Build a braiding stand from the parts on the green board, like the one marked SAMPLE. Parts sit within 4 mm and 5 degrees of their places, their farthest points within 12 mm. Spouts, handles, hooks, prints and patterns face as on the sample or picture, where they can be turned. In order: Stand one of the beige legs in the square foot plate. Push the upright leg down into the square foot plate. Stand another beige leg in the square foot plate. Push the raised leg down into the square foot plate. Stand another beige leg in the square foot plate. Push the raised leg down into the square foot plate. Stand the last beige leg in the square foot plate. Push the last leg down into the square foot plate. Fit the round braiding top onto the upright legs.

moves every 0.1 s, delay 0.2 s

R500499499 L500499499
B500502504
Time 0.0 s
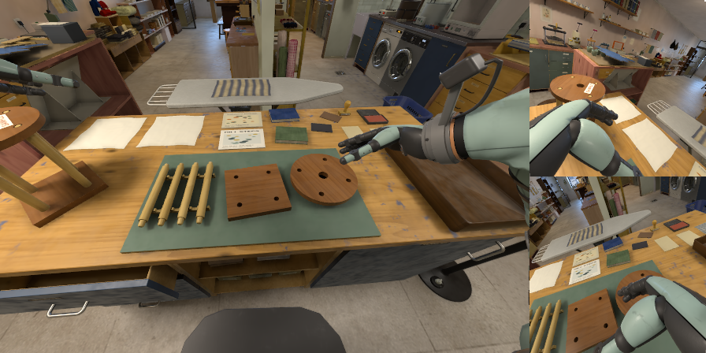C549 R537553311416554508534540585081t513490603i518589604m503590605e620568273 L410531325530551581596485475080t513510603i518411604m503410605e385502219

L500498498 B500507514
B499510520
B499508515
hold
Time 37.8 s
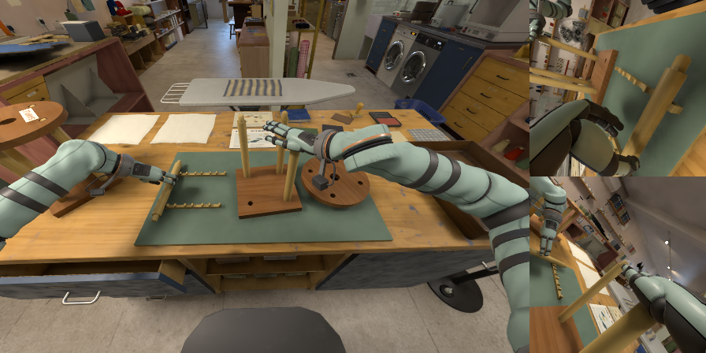C549 R512576335470589534440454566025t546587562i523620581m503629586e609567287 L417614341499592539400500496036t512485604i518436605m504436605e375574256

R500474498 L500503498t500496500i500505500m500505500
R500470497 Lt500496500i500505500m500505500
R501472498 Lt500496500i500505500m500505500
R501483499 Lt500496500i500505500m500505500
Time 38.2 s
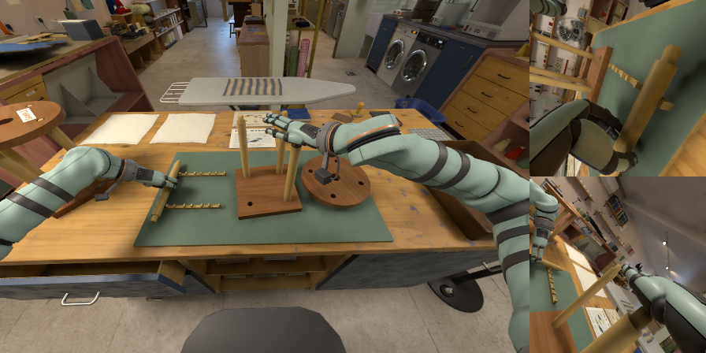C549 R512570334469588535441453566025t546587562i523620581m503629586e609563287 L417618340499592538400500497026t513481604i518442605m504442605e376576255

L501500500t500496500i500499500m500500499
Lt500497499i500502499m500502499
Lt501492497i500506498m500503498
Lt501487496i500510497m500506498
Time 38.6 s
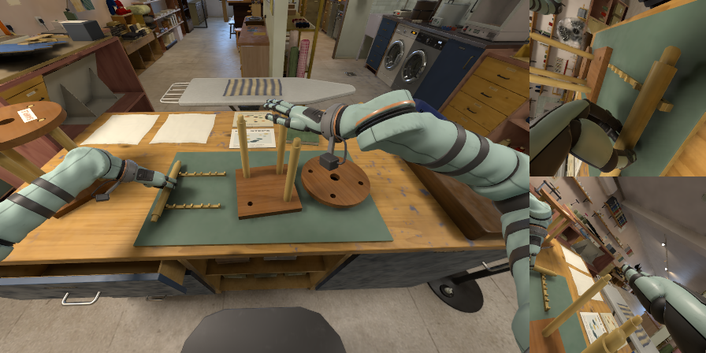C549 R512563334469588535441453566025t546587562i523620581m503629586e609558288 L418618340499592539400500497021t513478605i518445606m504445606e376576255

R501499499 Lt501486496i500510497
hold
hold
R501499499 L500499498
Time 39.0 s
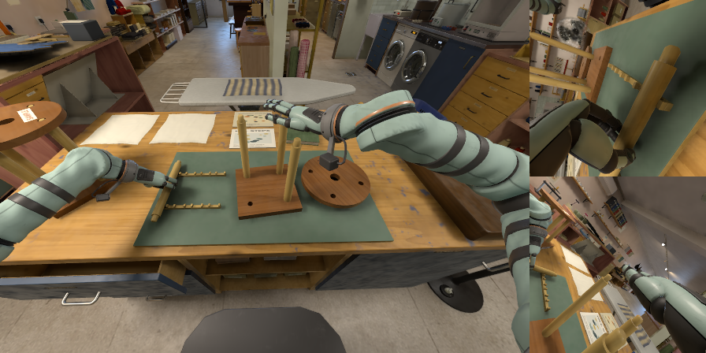C549 R512563334469588535441453566025t546587562i523620581m503629586e609558288 L418619340499592539400500497019t513477604i518446605m503445605e376576255

L499500497
R501499499
hold
hold
hold
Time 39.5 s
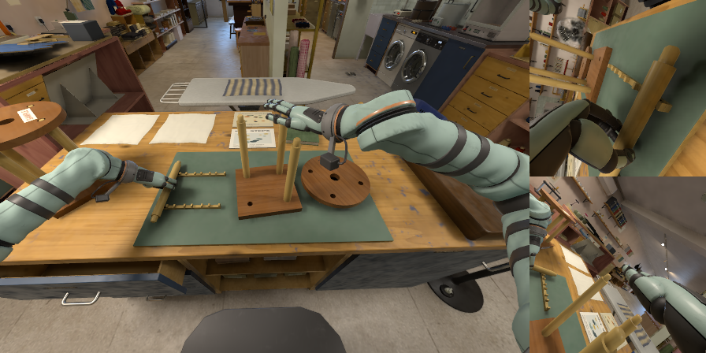C549 R512563334468588535441453566025t546587562i523620581m503629586e609558288 L417619340499592539400500496018t512477604i518446605m503445605e375576255

R496498498 L500489499499499499500
R492497497 L499476499497496496500
R489496497 L500463500493490490500
R488495496 L503456500489484486500
R486495496 L512457498486479483500
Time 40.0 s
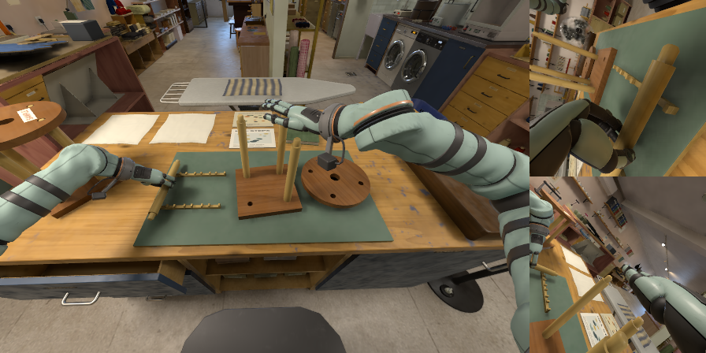C549 R511562334468588535441453566025t546587562i523620581m503629586e608558289 L417614340500593537400503494019t512477604i518446605m503445605e375574255

R485495496 L523462495484475481500
R484495495 L535470492484474480500
R484495495 L543478490484473479500e496486496
R485495496 L547483488485474478500
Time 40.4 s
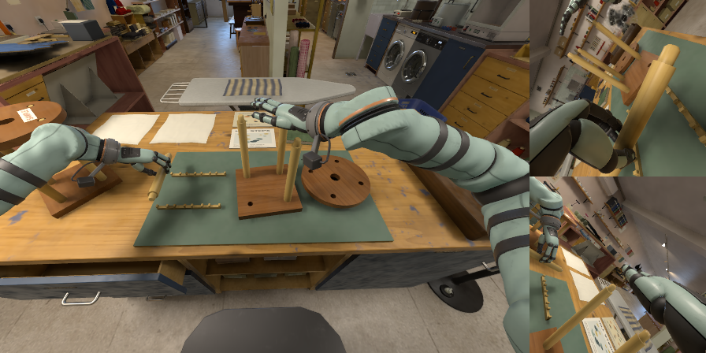C549 R504561333469588535441453566025t546587562i523620581m503629586e602557293 L423597339515597520410522461019t512477604i518446605m503445605e373565254

R487495496 L549486486486475477500
R488496496 L548489486486475476500
R489496496 L547490486486476476500
R491496497 L547490484487478475500e505518507
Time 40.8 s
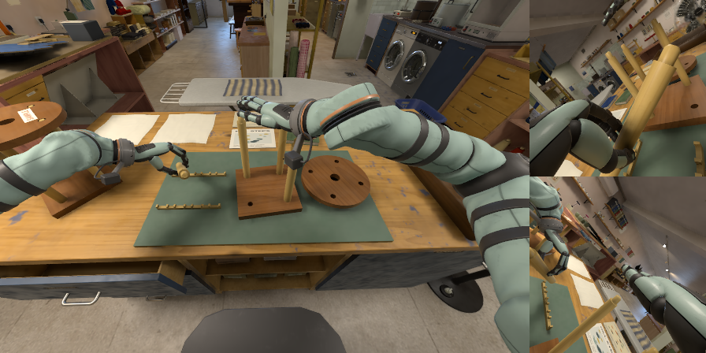C549 R497559331469588535441453566025t546587562i523620581m503629586e596556298 L443589334541591509443533425019t512477604i518446605m503445605e371559253

R492496497 L547490483487479473500e512547508
R493497497 L545491486486478473500
R495497498 L542493488486479475500
R497498499 L538496491488481478500
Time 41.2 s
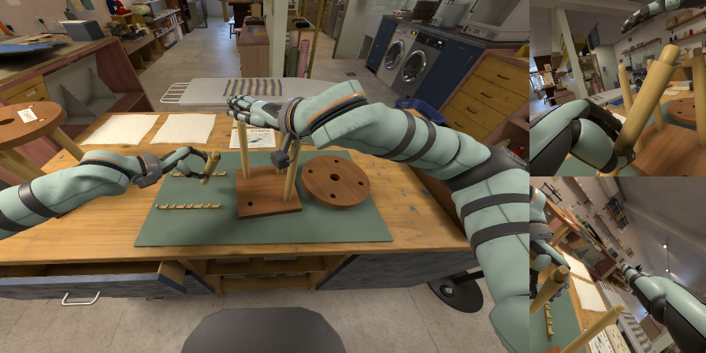C549 R493558330469588535441453566025t546587562i523620581m503629586e591555300 L464585328569572511485529406019t512477604i518446605m503445605e373567255

R500498499 L535499494489484482500t503486496i499509497
L529502495491487486500
L522503497494490490500
L513502498496495494500
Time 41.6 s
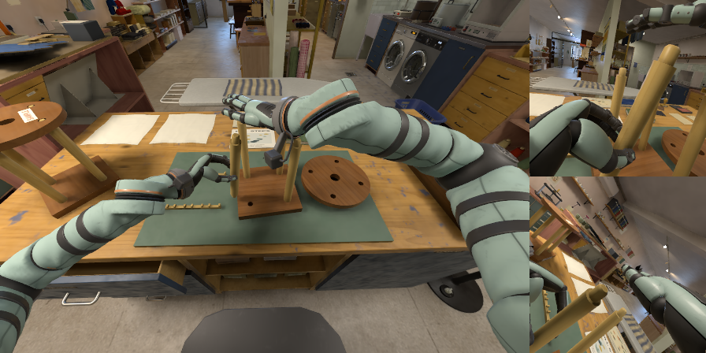C549 R491558330469588535441453566025t546587562i523620581m503629586e589554301 L481583325584549522519510402019t513477604i518446605m503445605e389594261

L505500498
L500499498500500500500
hold
R499500498 L500499499
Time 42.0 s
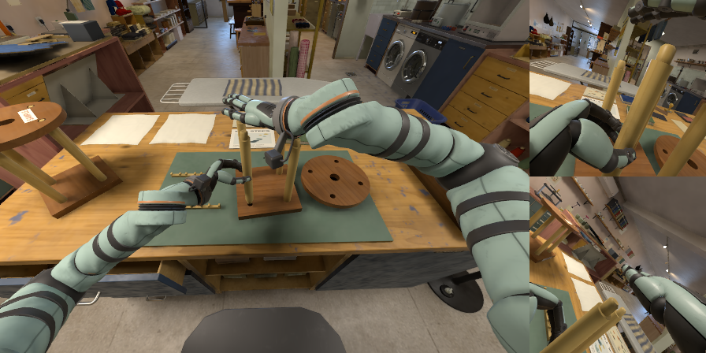C549 R491558330468588535441453566025t546587562i523620581m503629586e589554301 L487584325587542526529501404018t514477604i518446605m503446605e398602262

R490505498 L500501499501500500500
R479511498 L499504499502500499500
R478516498 L499505499t501486496m500504499
R484520498 L499504499
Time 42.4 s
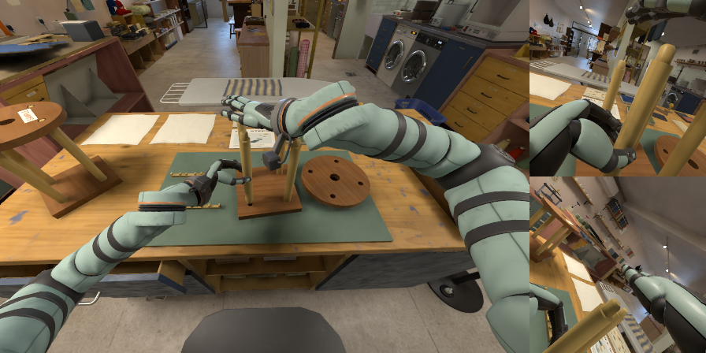C549 R489559330469588535441453566025t546587562i523620581m503629586e587555302 L487585325587542527529502404018t514477604i518446605m503446605e398603261

R493519498 L500502499
R499516499 L501502499
R501512499 L502502499
R501509498 L501501499
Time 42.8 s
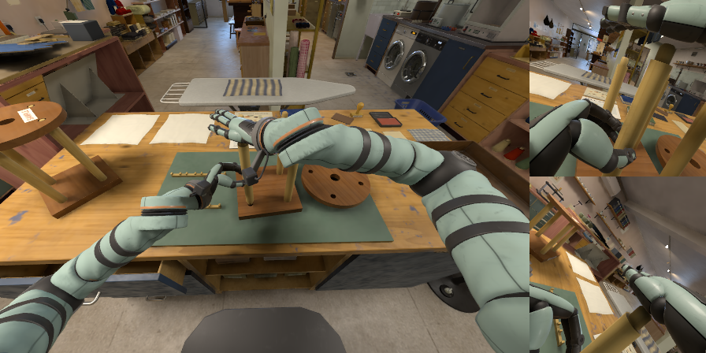C549 R482568330469588535441453566025t546587562i523620581m503629586e581561303 L487587325587541527529503404019t513477604i518446605m503446605e398604259

R500506498 L500501499
R500504499
L500499499
Rt501500500
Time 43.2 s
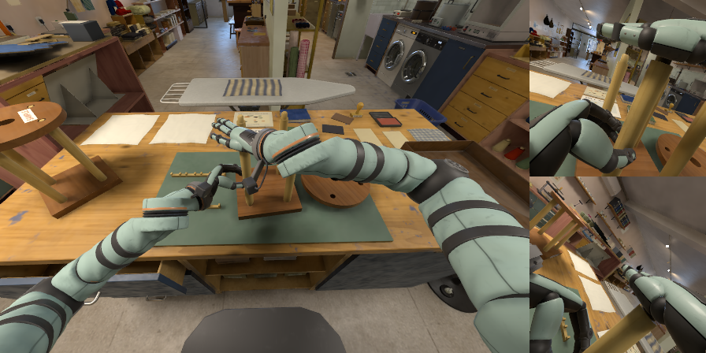C549 R482572330469588535441453566025t546587562i523620581m503629586e581565302 L487588325587541527529503404018t513477604i518446605m503446605e398605258

hold
Rt500501500
Lt500489497i500507498
R500501499 Lt500496499i500503499m500501499
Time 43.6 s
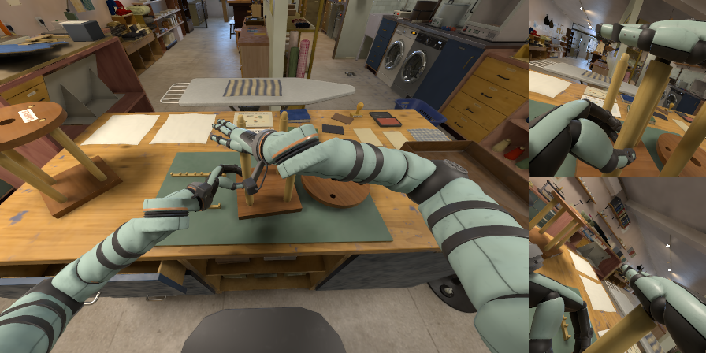C549 R482573330469588535441453566025t548587563i523620581m503629586e581565302 L487589325587541527529503404018t513477604i518446605m503446605e398605258

L500499499t500501500i500499500m500499500
R501501499t499500500 Lt500501500i500499500
R501502499 Lt500502500i500498500m500498500
Lt500502500i500498500m500497500
R500501499t499500500 L499499499t500505500i500495500m500493500
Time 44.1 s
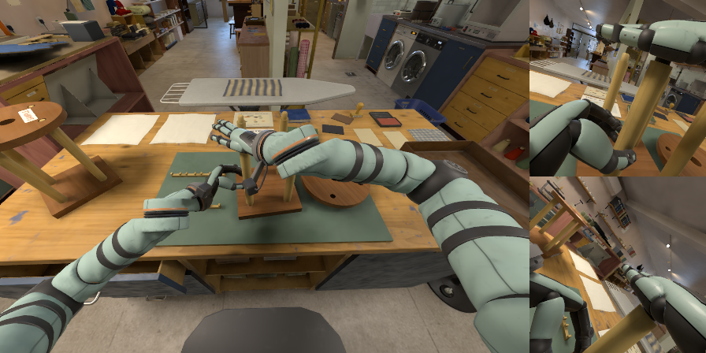C549 R482573330469588535441453566024t547587562i523620581m503629586e581566302 L487589325587541527529503404022t513479604i518444605m503445605e398605258

R500502499t500500501 L493499497t500510500i500489500m500489500
R500503500t501500500 L486498495499500501500t500515500i500485500m500485500
R500504500t501500500 L479495493499500503500t500518500i500482500m500482500
R500505499t499500500 L473491492498500504500t500514500i500485500m500486500e472477492
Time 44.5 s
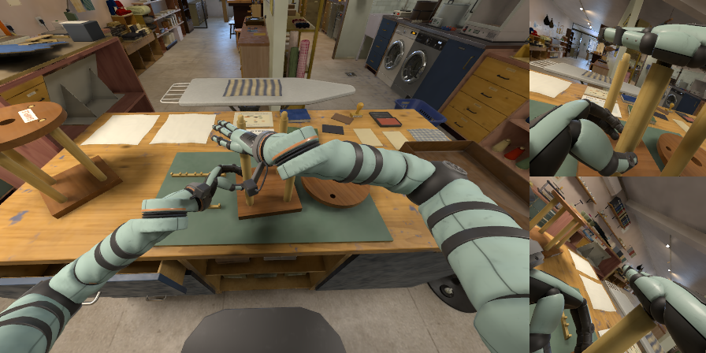C549 R482574330469588535441453566024t546587562i523620581m503629586e581566302 L486589324587541527529503404032t513483604i518439605m503438605e397605257

R500505499 L470484493498500505500e468468494
R500505499 L470479494498500506500e468461496
R501505500 L472474496498500506500e471457497
R501505500t499501500 L474471497498500506500e474454496
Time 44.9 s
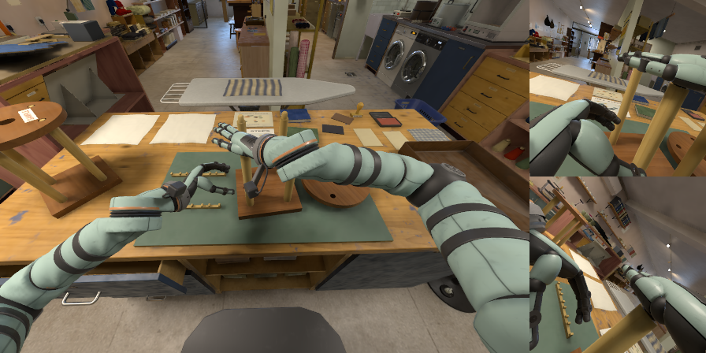C549 R482575330469588535441453566025t546587563i523620581m503629586e582567302 L474585322585547526529502404067t512501604i518420605m503421605e385595253

R501507500t501500500 L475470497498500506500
R501508499t500501500 L477470498497500506500
R500510500t501500500 L479472499497500506500
R500511501 L482473500498500505500
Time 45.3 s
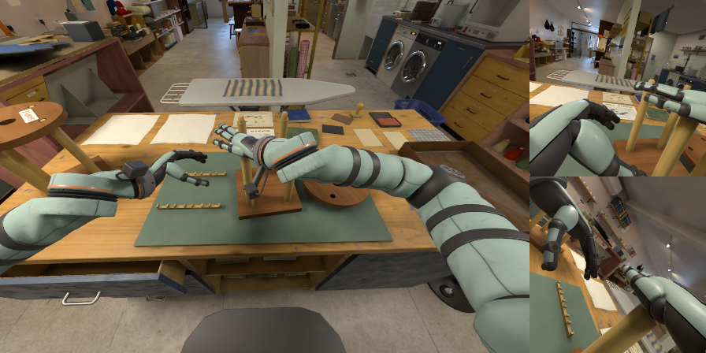C549 R482576331469588535441453566024t546587563i523620581m503629586e582568302 L462574320580555525529502404070t512502604i518419605m503420605e374575251

R500512501 L485477500499500504500
Rt501500500 L488481500499500503500
R500513501 L490485501499500503500
L492488501499500503500
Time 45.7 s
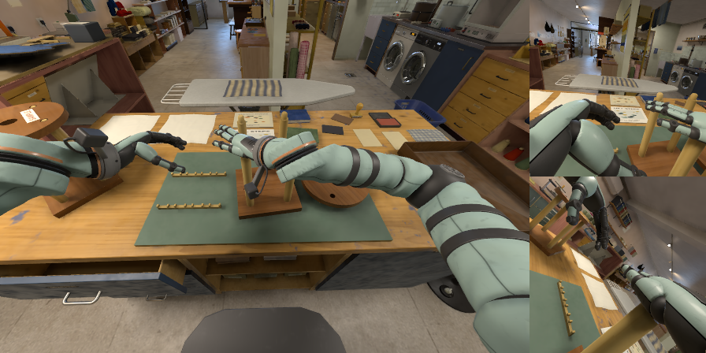C549 R482577331470589535440454566025t547587563i523620581m503629586e582568303 L453563320575562523529501404070t512502604i518419605m503420605e368558247

Rt498501500 L496492501
Rt497501500
Rt496501500
Rt498501500
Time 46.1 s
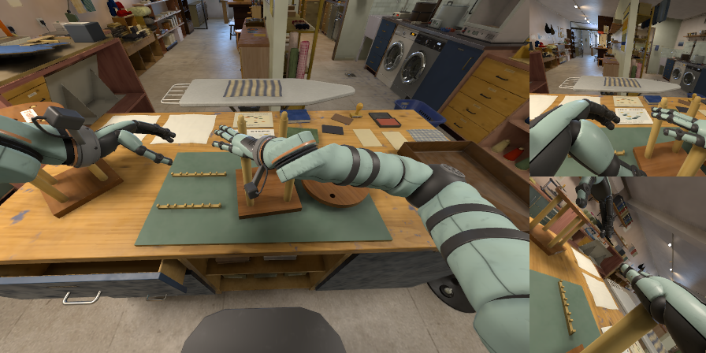C549 R483577331470589534440455566026t549586562i523620581m503629586e582568303 L450558320573565522529500404070t512502604i518419605m503420605e368551245

hold
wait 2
Rt500500499 L501499502
hold
hold
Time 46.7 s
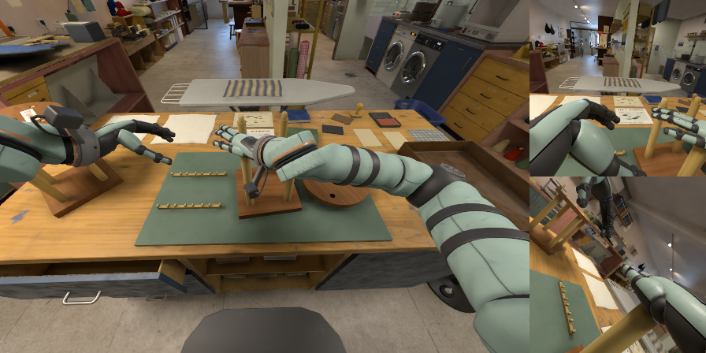C549 R483577331470589534440455566025t547587563i523620581m503629586e582568303 L450558320573564522529500404070t512502604i518419605m503420605e368551245

Rt499500500
hold
R500511502t500500501
R500507501
R500502500t501500500
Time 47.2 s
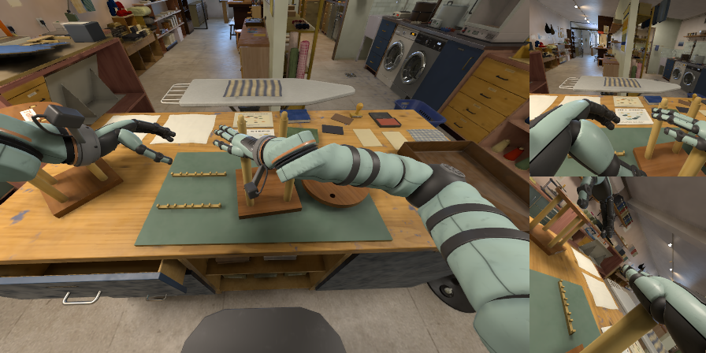C549 R483577331470589534440455566024t546588562i523620581m503629586e582568303 L450558320573564522529500404070t512502604i518419605m503420605e368551245

R500498500
R500490500
R500479498
R501472497
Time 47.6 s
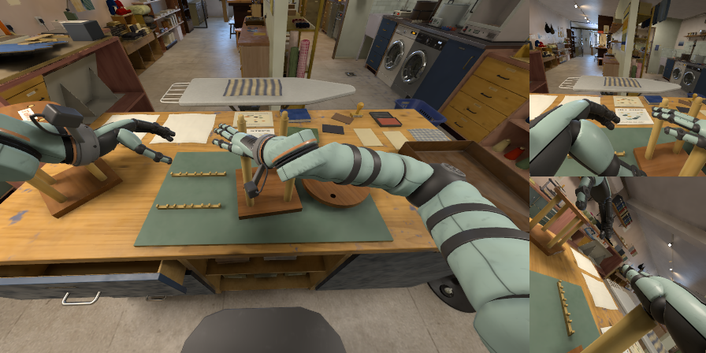C549 R483576330470589534440454566025t547587562i523620581m503629586e582567302 L450558320573564522529500404070t512502604i518419605m503420605e368551244

R501470498 L501498498
R511474500498503500500
R531483504494508499500
R548489506490512499500e534479489
